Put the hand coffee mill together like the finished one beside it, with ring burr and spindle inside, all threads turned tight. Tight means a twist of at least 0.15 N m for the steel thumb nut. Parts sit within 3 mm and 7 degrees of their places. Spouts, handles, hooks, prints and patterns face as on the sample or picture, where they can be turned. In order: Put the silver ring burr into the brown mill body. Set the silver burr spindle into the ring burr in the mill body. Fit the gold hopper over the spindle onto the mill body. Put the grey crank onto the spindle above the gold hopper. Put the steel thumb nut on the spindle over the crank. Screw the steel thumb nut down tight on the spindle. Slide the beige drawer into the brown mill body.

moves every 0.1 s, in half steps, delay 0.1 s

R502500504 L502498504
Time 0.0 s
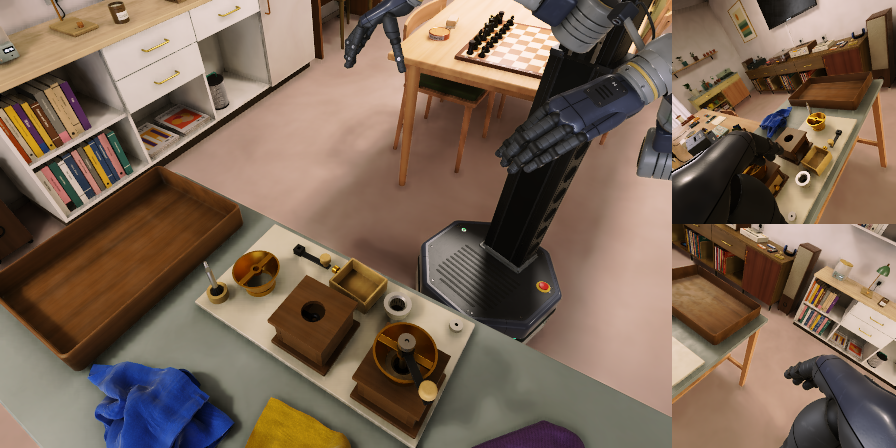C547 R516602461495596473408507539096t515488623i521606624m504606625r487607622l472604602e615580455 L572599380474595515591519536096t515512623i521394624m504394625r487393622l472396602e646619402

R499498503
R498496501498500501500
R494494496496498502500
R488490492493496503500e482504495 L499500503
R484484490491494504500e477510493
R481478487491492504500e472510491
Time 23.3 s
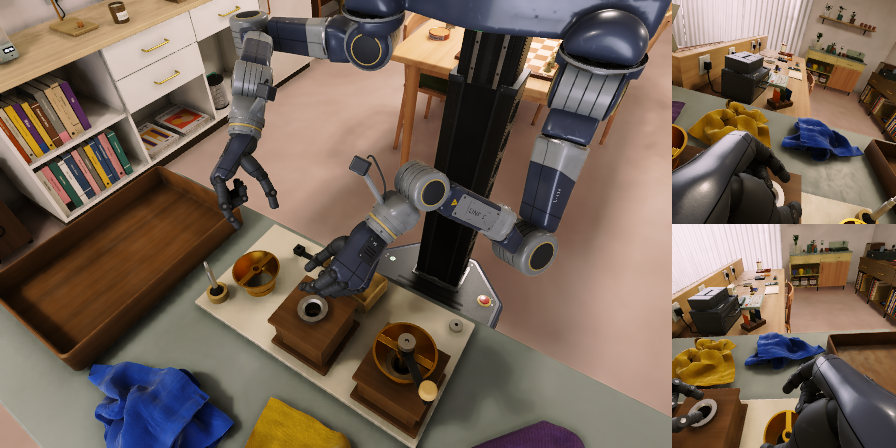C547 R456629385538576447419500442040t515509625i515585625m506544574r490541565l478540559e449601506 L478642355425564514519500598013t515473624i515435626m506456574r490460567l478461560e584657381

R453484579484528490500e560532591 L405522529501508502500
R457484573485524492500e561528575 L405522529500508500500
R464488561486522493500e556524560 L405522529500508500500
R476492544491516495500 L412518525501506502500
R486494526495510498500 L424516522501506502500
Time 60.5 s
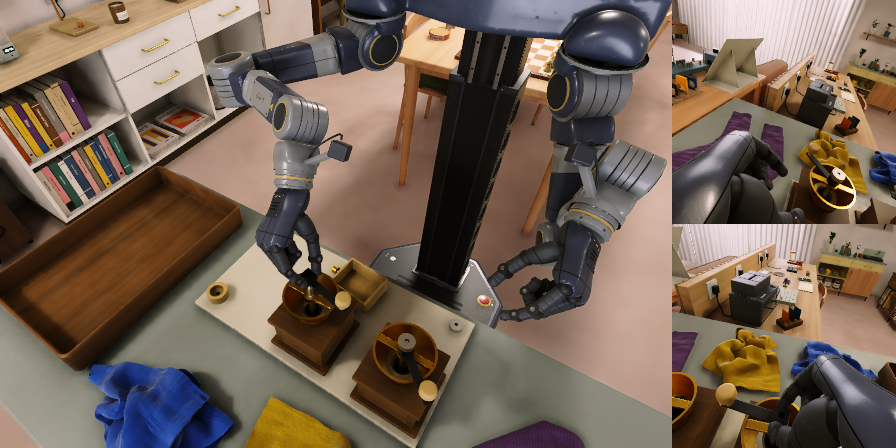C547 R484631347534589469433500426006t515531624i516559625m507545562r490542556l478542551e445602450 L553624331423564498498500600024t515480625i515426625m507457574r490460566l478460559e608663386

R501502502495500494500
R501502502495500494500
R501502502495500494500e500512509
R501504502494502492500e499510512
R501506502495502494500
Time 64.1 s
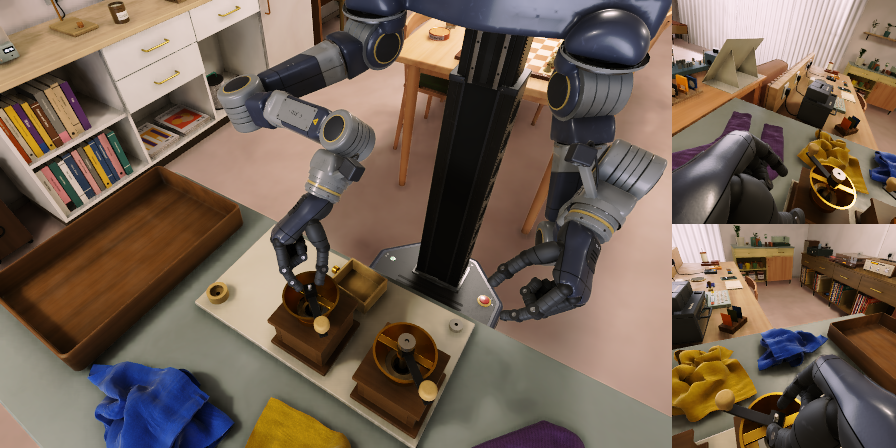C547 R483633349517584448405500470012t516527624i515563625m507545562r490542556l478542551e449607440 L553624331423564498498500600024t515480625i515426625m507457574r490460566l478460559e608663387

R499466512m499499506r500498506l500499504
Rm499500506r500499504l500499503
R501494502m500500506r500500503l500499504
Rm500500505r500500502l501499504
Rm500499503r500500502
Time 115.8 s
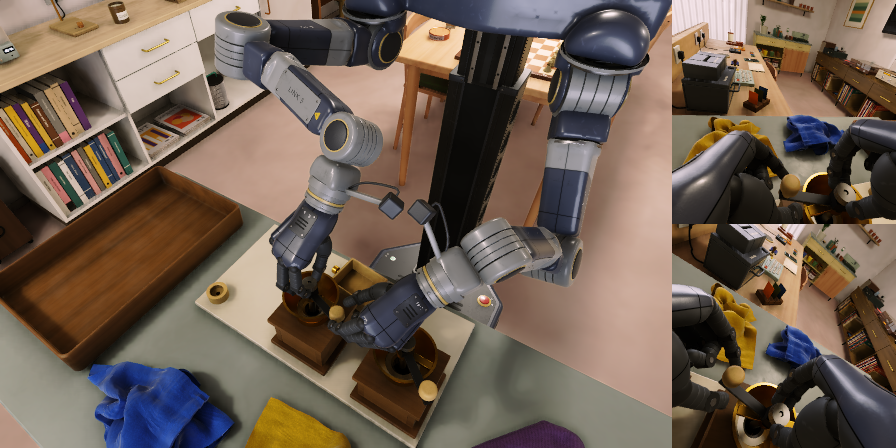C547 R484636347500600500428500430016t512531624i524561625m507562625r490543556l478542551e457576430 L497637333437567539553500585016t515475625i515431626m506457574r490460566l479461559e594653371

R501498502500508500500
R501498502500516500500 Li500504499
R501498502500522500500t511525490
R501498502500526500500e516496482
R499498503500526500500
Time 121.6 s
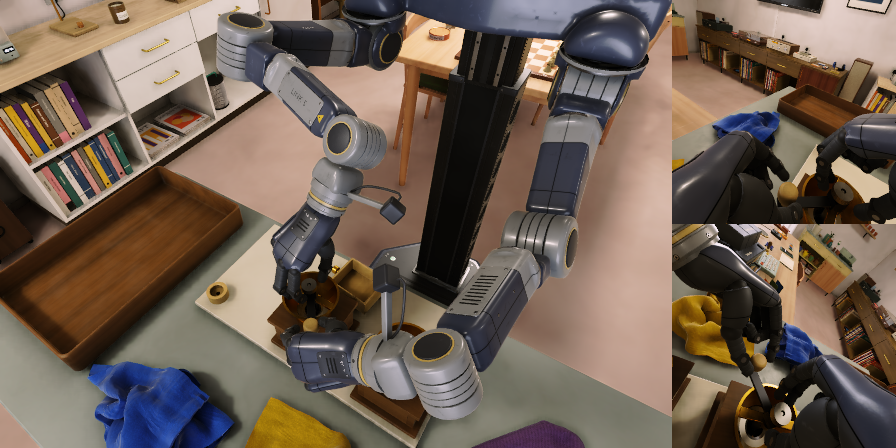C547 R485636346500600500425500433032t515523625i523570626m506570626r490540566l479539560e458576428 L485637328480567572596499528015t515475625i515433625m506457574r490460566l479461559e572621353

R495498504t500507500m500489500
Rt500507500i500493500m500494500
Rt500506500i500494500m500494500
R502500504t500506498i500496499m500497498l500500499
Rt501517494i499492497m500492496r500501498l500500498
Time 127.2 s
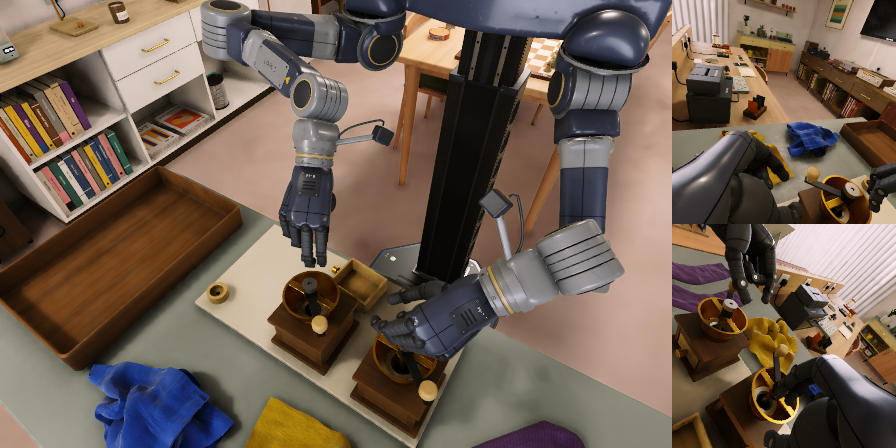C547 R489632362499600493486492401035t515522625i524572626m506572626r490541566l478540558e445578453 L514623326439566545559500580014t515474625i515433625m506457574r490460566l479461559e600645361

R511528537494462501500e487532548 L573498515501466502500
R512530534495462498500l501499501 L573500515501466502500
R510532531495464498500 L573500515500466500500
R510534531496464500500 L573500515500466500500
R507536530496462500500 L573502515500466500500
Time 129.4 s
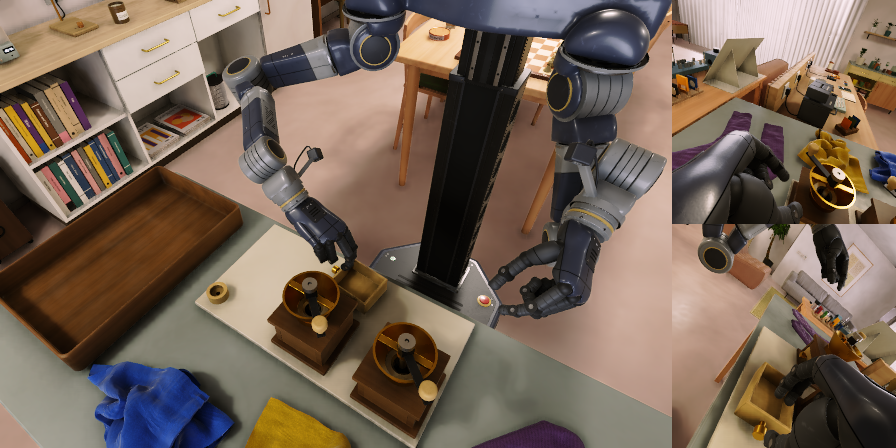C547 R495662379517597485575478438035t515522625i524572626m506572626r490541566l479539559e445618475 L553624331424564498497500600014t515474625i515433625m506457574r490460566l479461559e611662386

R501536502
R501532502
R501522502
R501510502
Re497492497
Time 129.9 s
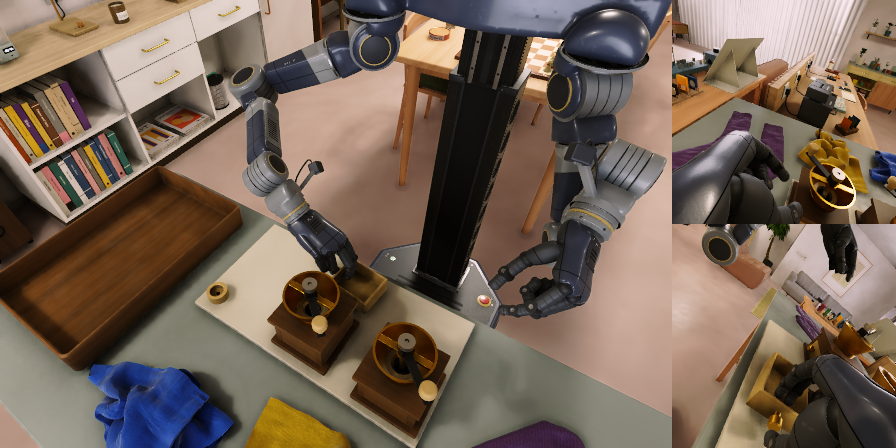C547 R494670379518597485575477438035t515522625i524572626m506572626r490541566l479539559e447622476 L553624331424565498497500600014t515474625i515433625m506457574r490460566l479461559e611662386

hold
hold
hold
hold
R501500502t500509500i500491500m500491500
R501502502t500512500i500487500m500487500
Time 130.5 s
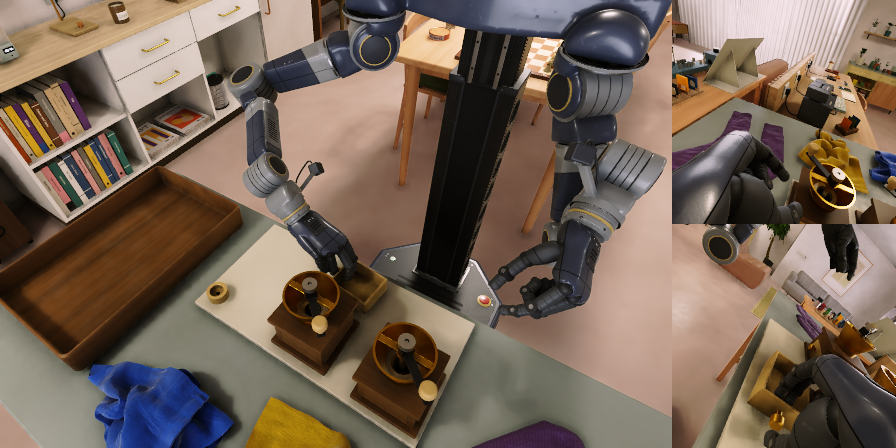C547 R495670379518597485575477438034t515522625i524571626m506571626r490541566l479539559e446621476 L553624331424564498497500600014t515474625i515433625m506457574r490460566l479461559e611662386

R500502500503500501500t500507500i500493500m500494500
Rt500508498i499497499m500497498r500500499l500500499
R501500502500500500500t502519493i498494497m499493495r500500497l500500498
Rt503528489i498488495m499487493l501500497
R501498502t503526490i498487495r500500497
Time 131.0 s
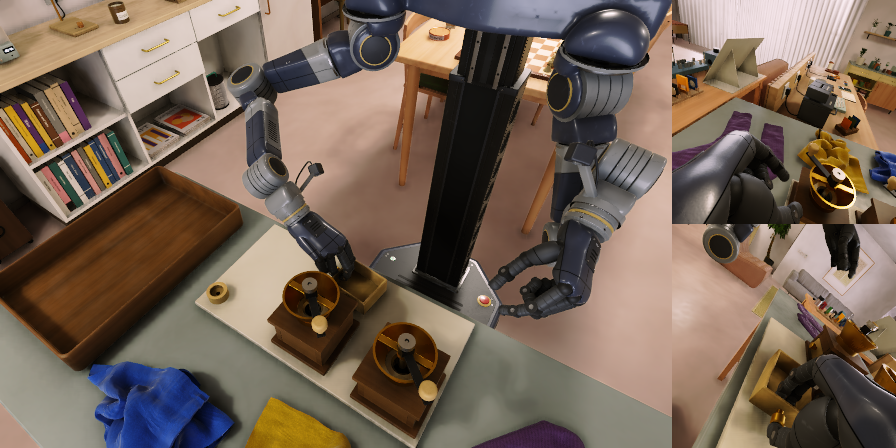C547 R494670379518597486575478438019t516531624i523565625m506564625r490541563l479539557e446621475 L553624331424564498497500600014t515474625i515433625m506457574r490460566l479461559e611662386

R501496502t502526490i498485495m500486494r500500497l501501497
R501486502r500500497
R503476501500502500500r500500497l500500498
R506472504500512500500r500500497l500500498
R508476507500524500500
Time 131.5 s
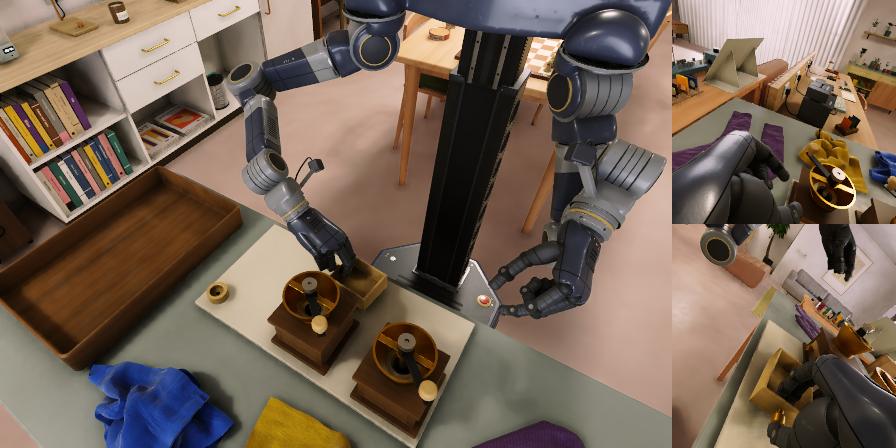C547 R495667379517597486574478436018t515530624i523564625m507564625r490540560l479540554e446620475 L553624331424564498497500600014t515474625i515433625m506457574r490460566l479461559e611662386

R511484510500532500500
R515490513500536500500r500501498l500501498
R517492512498536501500e490458516
R519494513500536500500e491462509
R522496514500534500500i499487496r499501499l500501499
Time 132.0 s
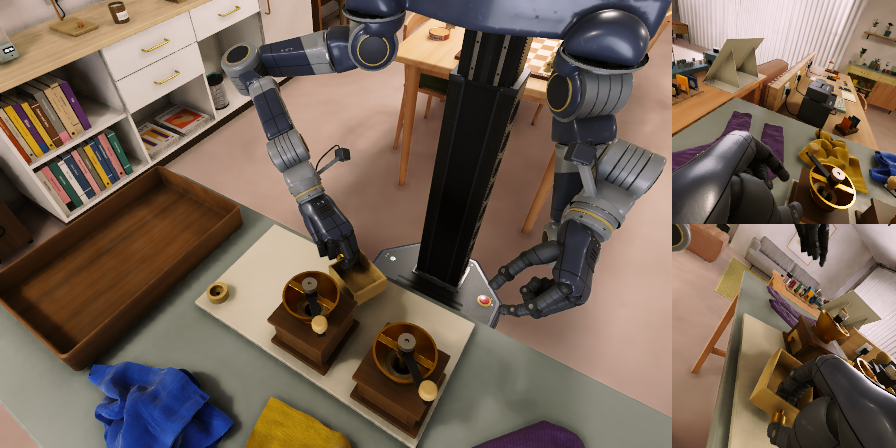C547 R498664382511598481548478415018t515530624i523564625m507564625r491541557l479541551e443610482 L553624331424564498497500600014t515474625i515433625m506457574r490460566l479461559e611662386

R521496512500534500500
R518498511500536500500
R518498511500538500500
R518498509500538500500
R518498509498538501500
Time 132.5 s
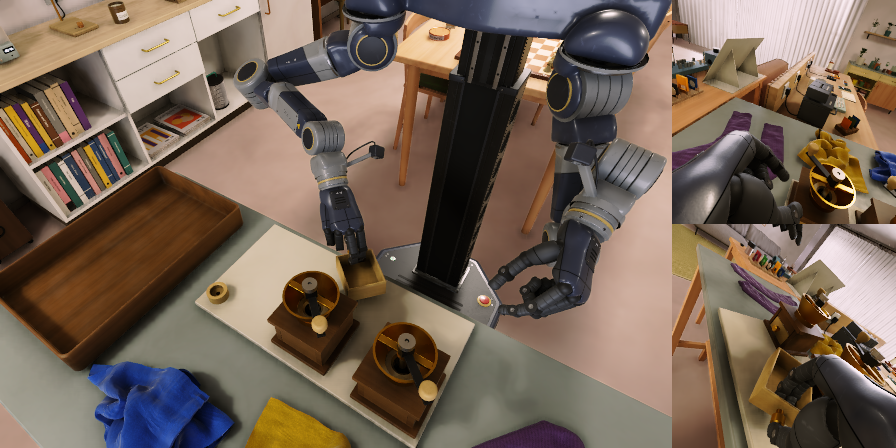C547 R503664385505598479517478404018t515530624i524563625m507564625r490542556l478542551e450628485 L553624331424565498497500600014t515474625i515433625m506457574r490460566l479461559e611662386

R518498509498536501500
R519500509501536502500e540562473
R519502509501536502500e540556464
R518502505500536500500
R515504500500536500500
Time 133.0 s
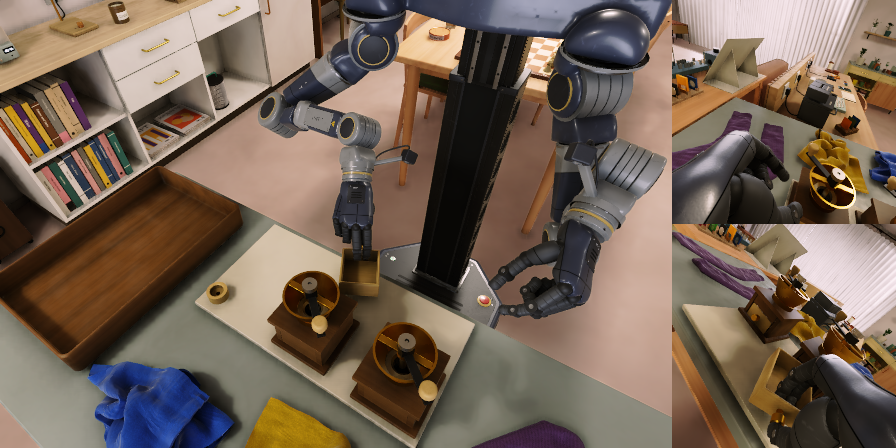C547 R508664387497598478483478404018t515530624i524563625m507564625r490542556l478542551e462645478 L553624331424565498497500600014t515474625i515433625m506457574r490460566l479461559e611662386

R513508494499536503500
R507510490499536503500
R499506487500536500500
R493506485500532500500t503527489m498487495r500501500
R492506482501528502500
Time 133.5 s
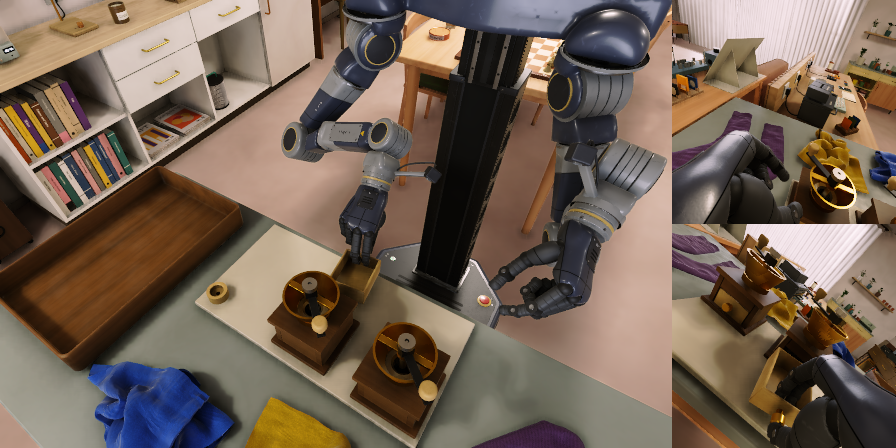C547 R509666384491598480455478413018t515530624i524563625m507564625r490542556l478542551e474655469 L553624331424565498497500600014t515474625i515433625m506457574r490460566l479461559e611662386

R489502481501518502500
R487500482
R490498489
R497498497498500501500
hold
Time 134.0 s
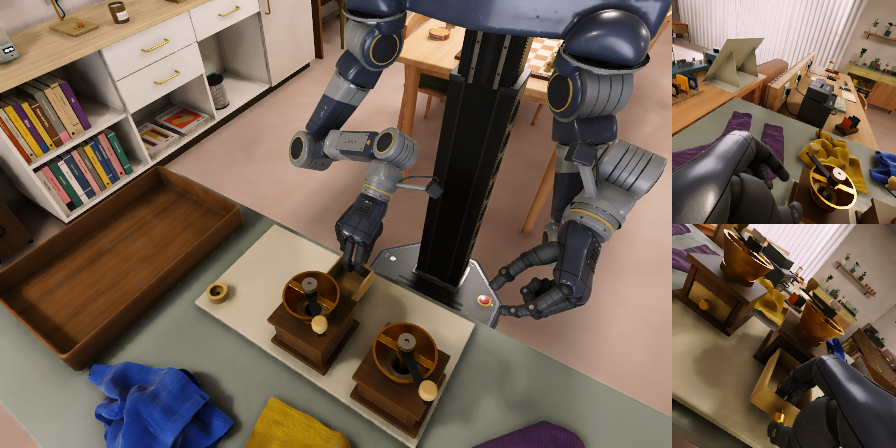C547 R506666380488598482446478419018t515531624i524564625m506564625r490543556l478542551e479658463 L553624331424564498497500600014t515474625i515433625m506457574r490460566l479461559e611662386

hold
R500500500501500497500
R499502498503500497500
R499502498504498498500
R499502498504498498500
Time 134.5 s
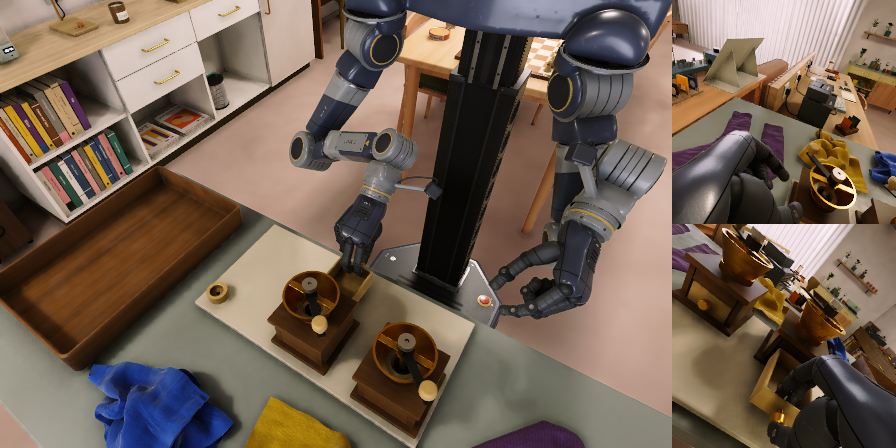C547 R506667379489598483446480418018t515531624i524564625m506564625r490543556l478542551e479658462 L553624331424564498497500600014t515474625i515433625m506457574r490460566l479461559e611662386

R498500496503500497500
R498502496505500496500
R496502495e492494493
R494500492
R492498488
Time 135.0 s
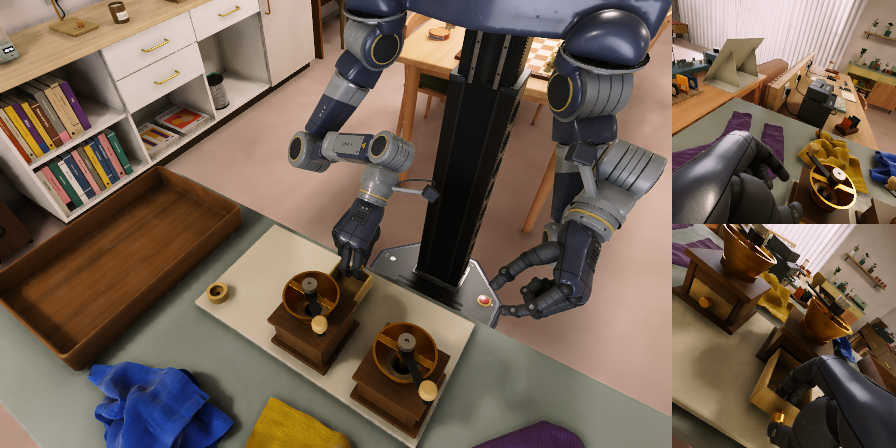C547 R505668377492599486446484417018t515531624i524564625m506564625r490543556l478542551e478657460 L553624331424564498497500600014t515474625i515433625m506457574r490460566l479461559e611662386

R492498488i497486495
R488500484
R484500479
R483500477
R484498474498500501500
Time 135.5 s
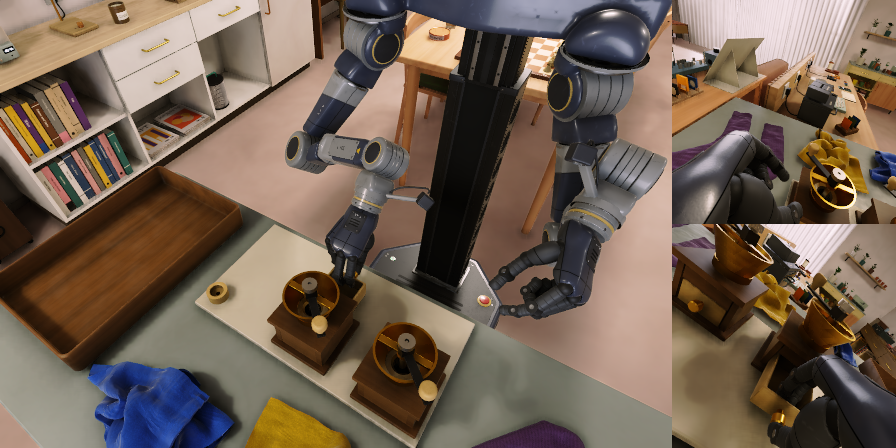C547 R502668373492599486446484417018t515531624i523564625m506564625r490543556l478542551e477656458 L553624331424564498497500600014t515474625i515433625m506457574r490460566l479461559e611662386

R485498476
R487498482
R494500492497500499500
R497498499
hold
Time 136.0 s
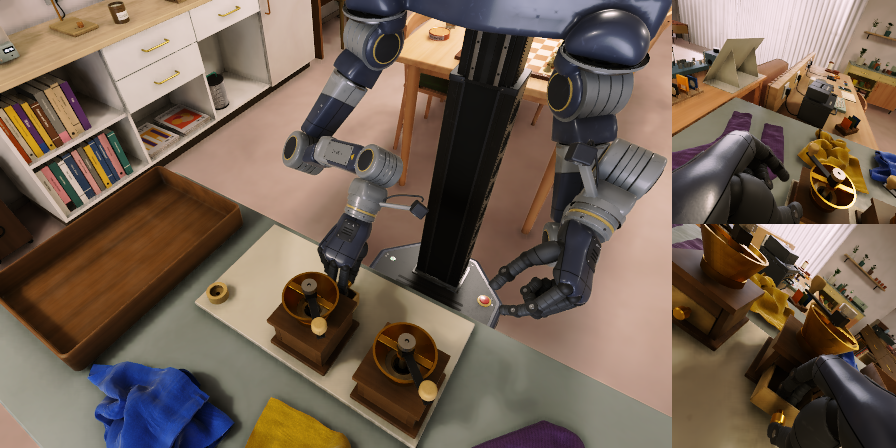C547 R499668368492598485446483418018t515530624i523564625m506563625r490543556l478542551e475654456 L553624331424564498497500600014t515474625i515433625m506457574r490460566l479461559e611662386

hold
Rt502521493i499489497m500491497
Rt501507498i500496499m500497499
R498496501t500499500i500501500m500501500
R498494501t500498500i500502500m500502500
R498484501t500498500i500504500m500504500e490488487
R501474502t500498500i500505500m500506500
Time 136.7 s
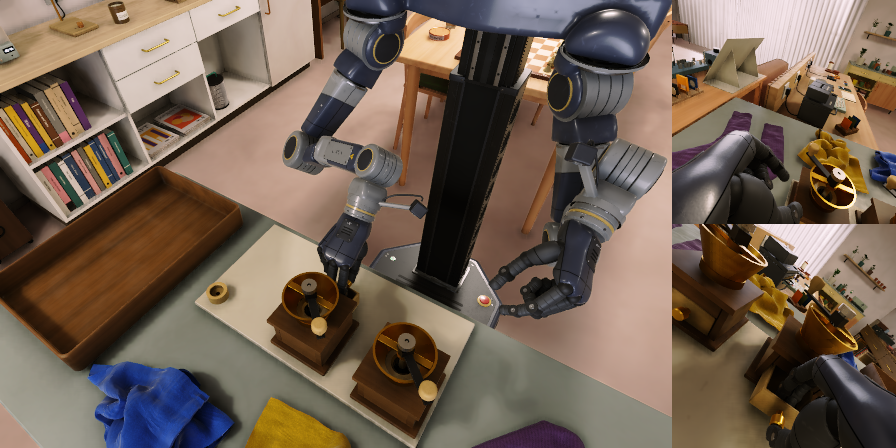C547 R498667368492599485446483418023t515527624i523565625m506563626r490543556l478542551e475654456 L553624331424564498497500600014t515474625i515433625m506457574r490460566l479461559e611662386

R506470513492500497500t500494500i500506500m500510500r500500503l500499503
R512476525485502492500m500510500r500499504
R515492537478502486500t500497500m500504500r500498507l501498506
R519504542474502486500m501500500l501499503e538536597
R522508543471504485500r500501503e524520599
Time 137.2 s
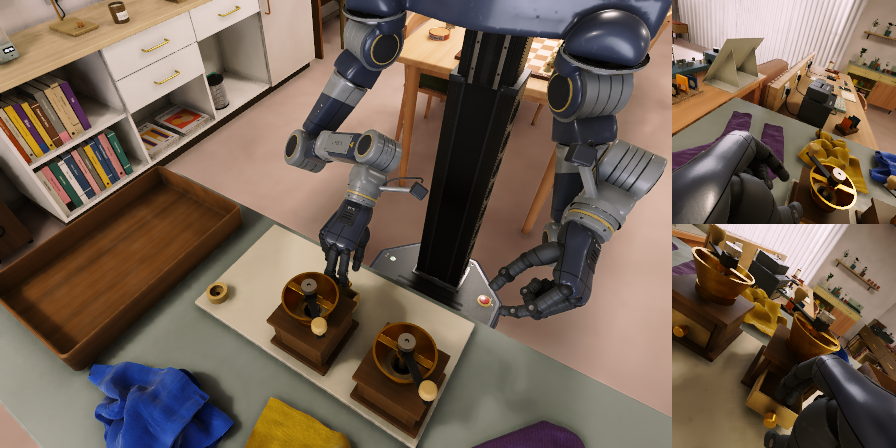C547 R501663373498596472444476421037t515521624i523572625m506574626r490541562l479540556e480659469 L553624331424564498497500600014t515474625i515433625m506457574r490460566l479461559e611662386

R522514538473504484500m500499500r500500502l500500502e491494590
R513532527481502487500r500500502
R504548514488500492500
R496538495494500496500r500499501l500500502
R486516480r500499501
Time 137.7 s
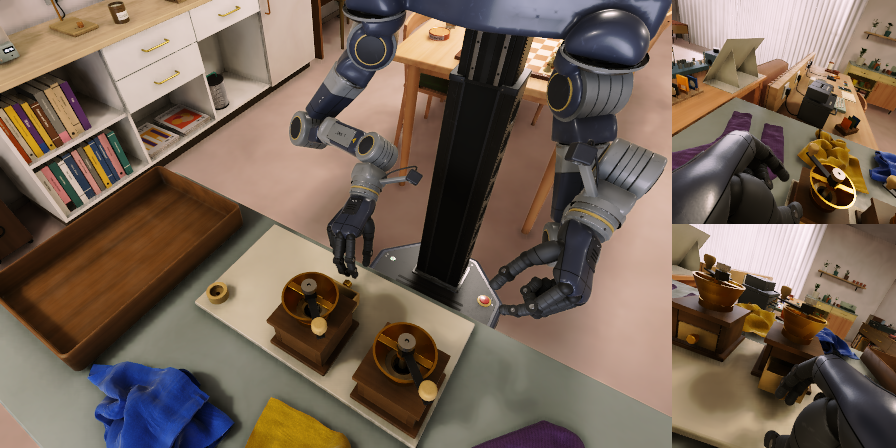C547 R505669379507589454439468428036t515521624i523572625m506573626r490541565l478539558e476656485 L553624331424564498497500600014t515474625i515433625m506457574r490460566l479461559e611662386

R482502471
R480500465e521516484
R480500465i501501500l501500500e526516484
R481500469m501501500e516510482
R487500477
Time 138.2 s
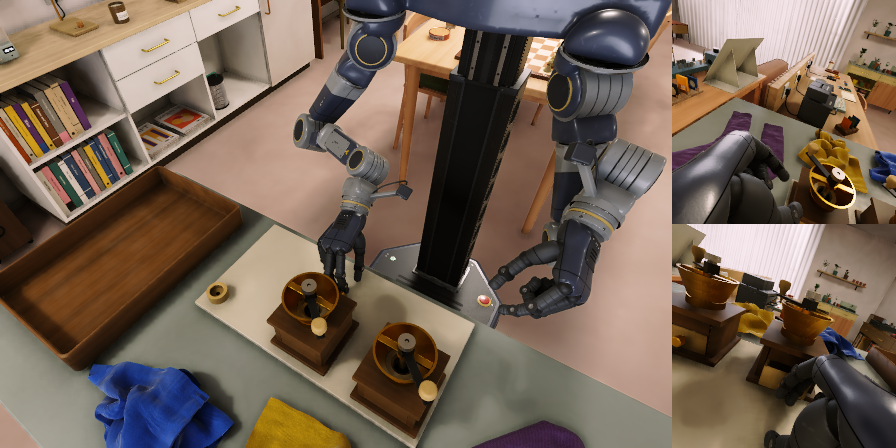C547 R499671370507588454439468428035t515521624i524571625m506572625r490540566l479539559e480659481 L553624331424564498497500600014t515474625i515433625m506457574r490460566l479461559e611662386

R492500484i500502500
R498500490
Ri500502501
Rm501503501
Ri500503501
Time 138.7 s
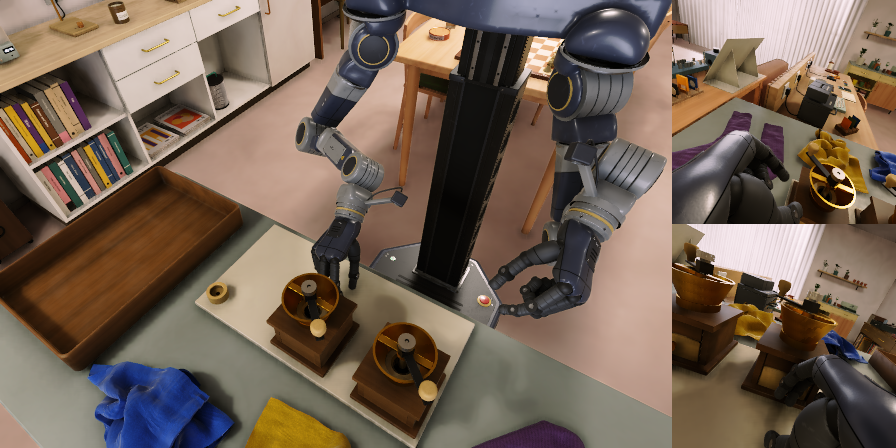C547 R498671367508588454439467428035t515521624i524571626m506571625r490540566l479539559e481659479 L553624331424564498497500600014t515474625i515433625m506457574r490460566l479461559e611662386

R501500502
R504496509
R511492519i500503500m501503501
R514476535i500501500
R515458551i500499500m500499500
R499438555
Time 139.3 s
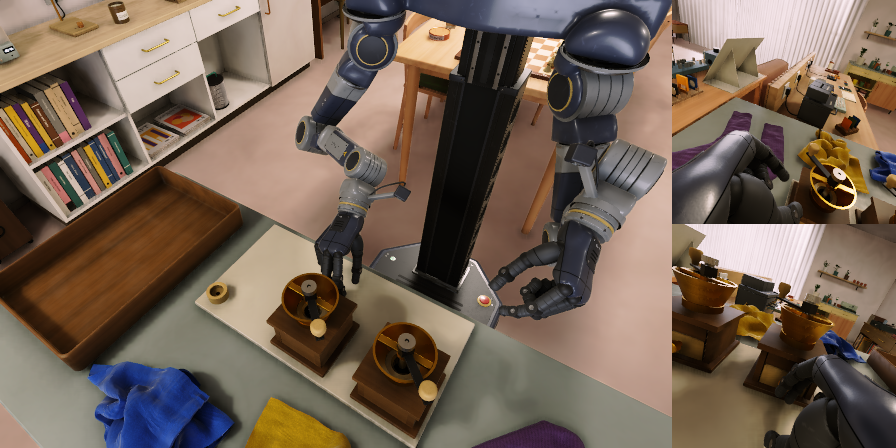C547 R500668371508588454439467428038t515521624i524574626m507574626r490540566l479539559e480659482 L553624331424564498497500600014t515474625i515433625m506457574r490460566l479461559e611662386

R485424553
R480424547
R482432542
R488450530m499500500
R494468520
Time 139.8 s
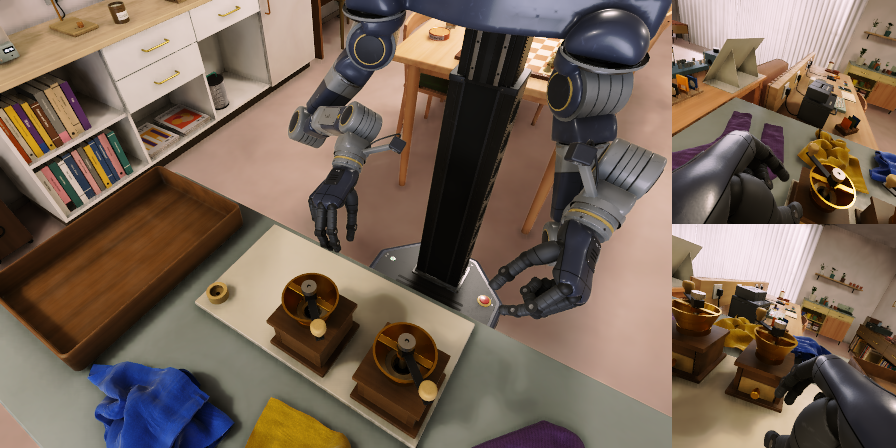C547 R496649385508588454439467428037t515521624i524573626m507573626r490540566l479539559e475655486 L553624331424564498497500600014t515474625i515433625m506457574r490460566l479461559e611662386

R496484511
hold
hold
hold
hold
R499496494502496499500
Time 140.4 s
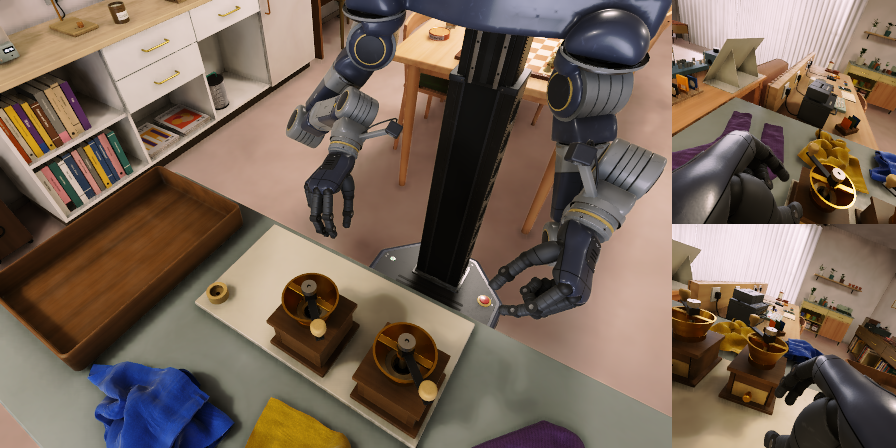C547 R495646386507588454439468428037t515521624i524573626m506573626r490540566l479539559e475655485 L553624331424564498497500600014t515474625i515433625m506457574r490460566l479461559e611662386

R495490485504492500500
R491482471510484502500
R488474459515476504500
R487468449516472506500
R486464442516470506500e431426426
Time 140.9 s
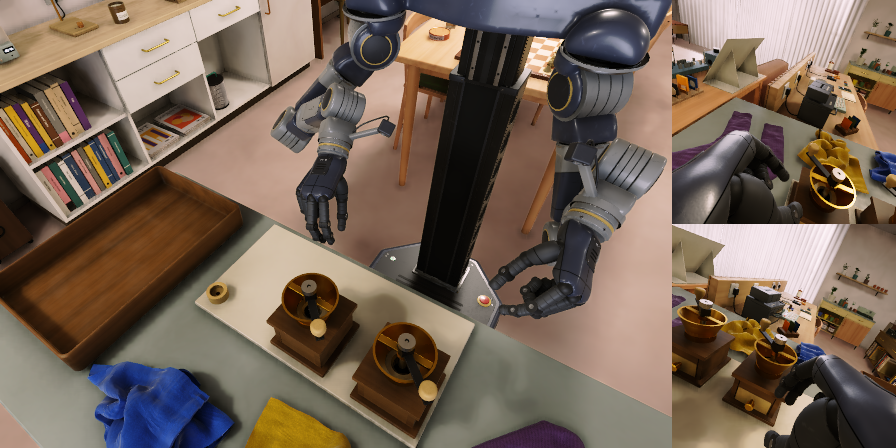C547 R493641378512593466453475415037t515521624i524573626m506573626r490540566l479539559e463646471 L553624331424565498497500600014t515474625i515433625m506457574r490460566l479461559e611662386

R486464442517470508500
R486464442517468508500
R486466441515468508500
R486468441514468511500
R486472441514468511500
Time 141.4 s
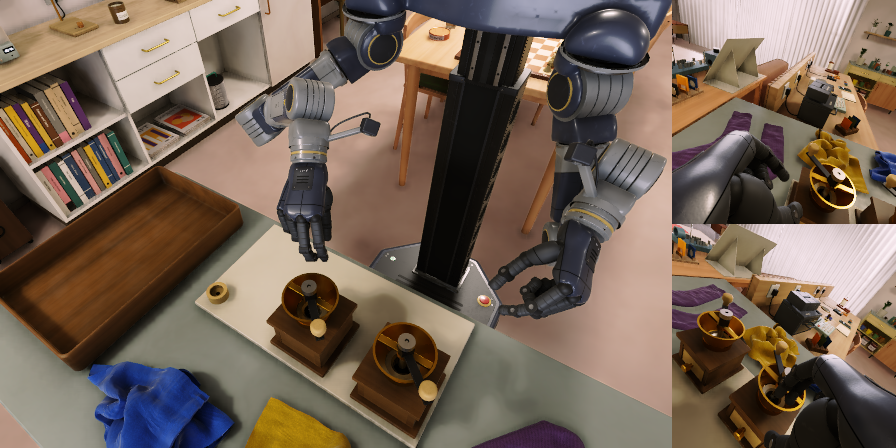C547 R488632362512598485483487402037t515521624i524573626m506573626r490540566l479539559e452626452 L553624331424564498497500600014t515474625i515433625m506457574r490460566l479461559e611662386

R486474441514470511500
R487480440513470514500
R488490442511470515500e508450446
R491514458508478512500e507474468
R494536478504486509500
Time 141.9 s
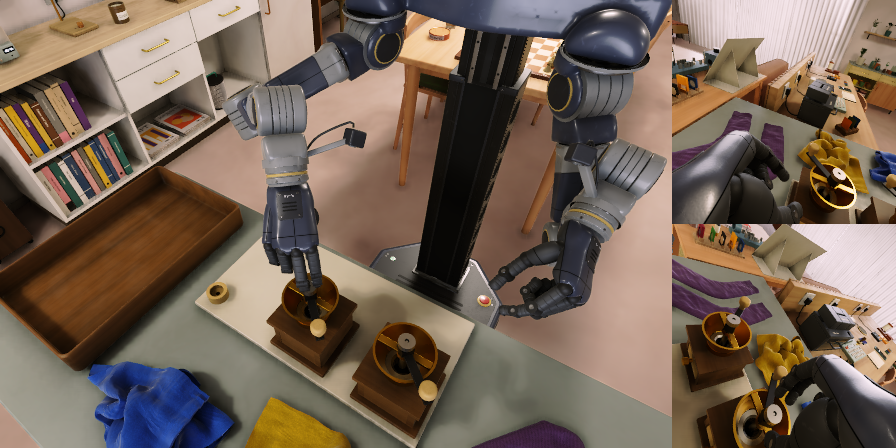C547 R485629346502600500510499401037t515521624i524573626m506573626r490540566l479539559e453613437 L553624331424564498497500600014t515474625i515433625m506457574r490460566l479461559e611662386

R497538495
R498530501498498501500
R499516503
hold
R501500502
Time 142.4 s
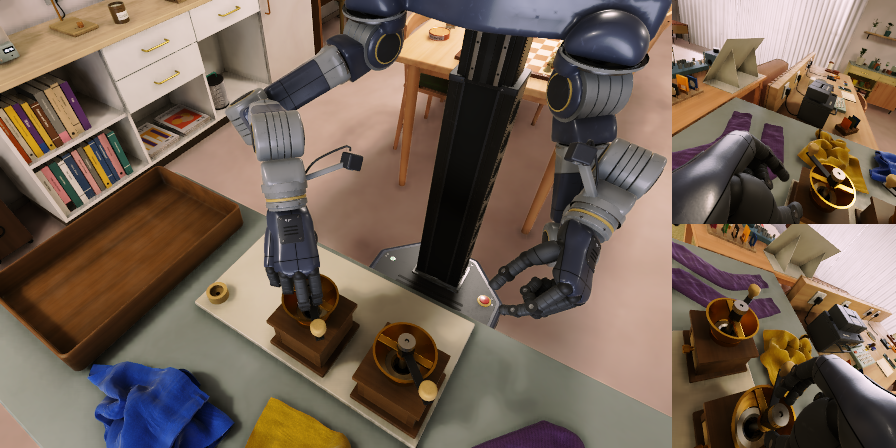C547 R484636345501600500514500401037t515521624i524573626m506573626r490540566l479539559e453616438 L553624331424564498497500600014t515474625i515433625m506457574r490460566l479461559e611662386

hold
Rt500504500i500494500m500495500
R500500504t500512500i500486500m500487500
R501500506t500512500i500490500
Rt500504500i500493499m500494499
Rt500502499i499496499
R501500502t501508497i499494498m500496498r500500498l500500499
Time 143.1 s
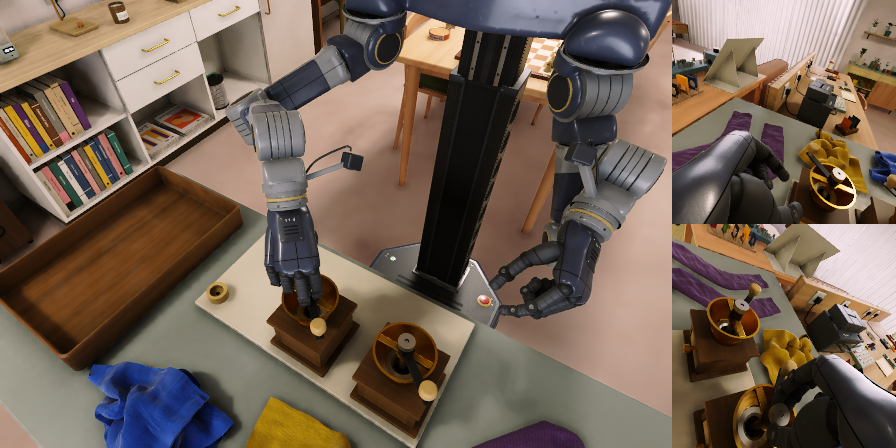C547 R484636346501600500513499401019t515528625i524562626m506563626r490540566l479539559e453616438 L553624331424564498497500600014t515474625i515433625m506457574r490460566l479461559e611662386

Rt502514496i498493498m500494498r500500497l500500497
Rt502515495i499492497m500494497r500500497
R500498504500498500500t501515496m500493497r500500497l501500497
R499498507500496500500r500500497
R497498508500496500500i498492498r500500497l501501498
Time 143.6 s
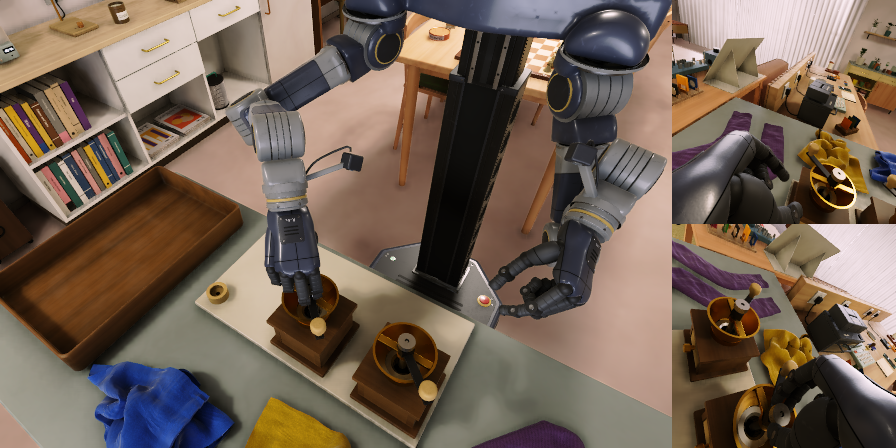C547 R484636346501600500514500401017t515530624i524561625m506562625r490540563l479539556e453617438 L553624331424564498497500600014t515474625i515433625m506457574r490460566l479461559e611662386

R499498507r500500497l500500498
R501498506500498500500
R501498506r500501497l500500498
hold
hold
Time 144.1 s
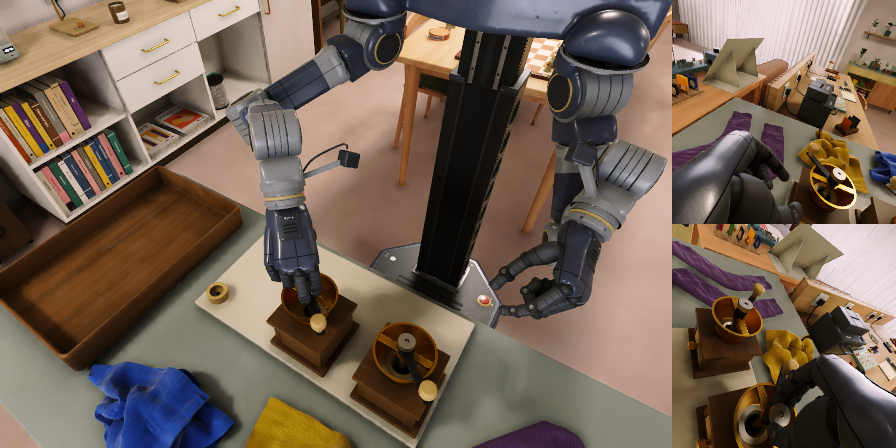C547 R484636347501600500516499401017t515530624i524561626m506562625r490540558l479540553e453617439 L553624331424564498497500600014t515474625i515433625m506457574r490460566l479461559e611662386

R500498500t501511497i499494498m500495498l500501499
R502498499t500504499i500498499m500498499l500501500
R502498499t500499500i500501500m500501500r500500501l500500501
Rt500498500i500502500m500502500
Rt500497500i500503500m500503500
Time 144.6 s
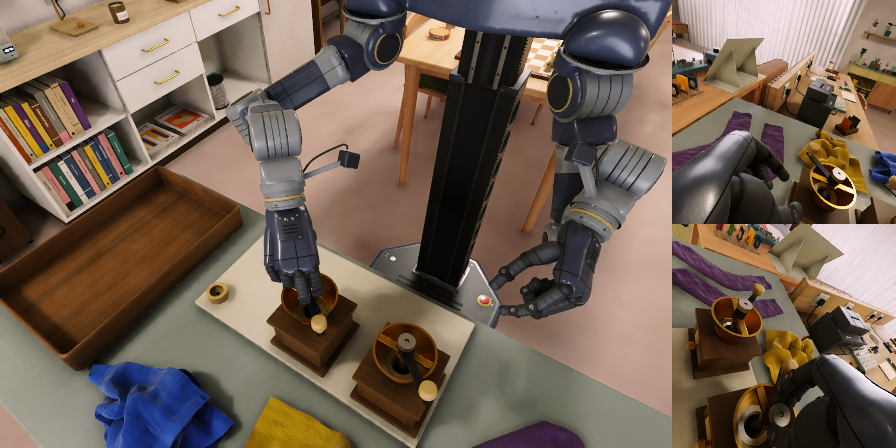C547 R484636346501600500516500401020t515528624i525562626m506563626r490541558l478541553e453617439 L553624331424564498497500600014t515474625i515433625m506457574r490460566l479461559e611662386

R501496502t500496500i500504500m500504500
R501486502t500489500i500515499m500512500r500500502l501499502
R500472504i499513500m500512500r500498503l501498503
R496458515500504496500m500508500r500500505l501498503
R490448531499510489500i499502500r500500504l500500502
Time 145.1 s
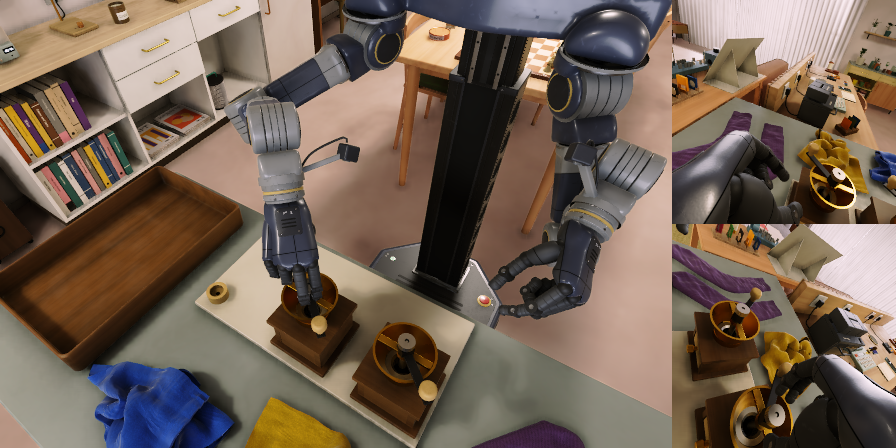C547 R483631348502600500515500401045t515517624i524577626m506577626r491539562l479538556e453614438 L553624331424564498497500600014t515474625i515433625m506457574r490460566l479461559e611662386

R482452550501518482500r500501503l500500502e481494535
R475458565501524478500r500500502e478506552
R474460572500526476500r499500502l500500502e481512555
R474462572502526475500e485514553
R476464566502524475500e488512550
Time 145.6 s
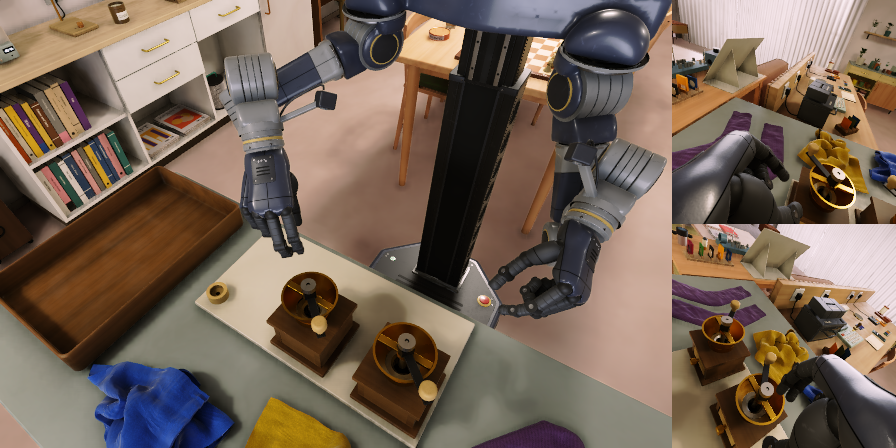C547 R478619364522598497494498400047t515516624i523577626m506577626r490540565l479539559e448616451 L553624331424564498497500600014t515474625i515433625m506457574r490460566l479461559e611662386

R480468558501522478500l500500501
R487478543500516485500
R491486528500510491500
R497492512
hold
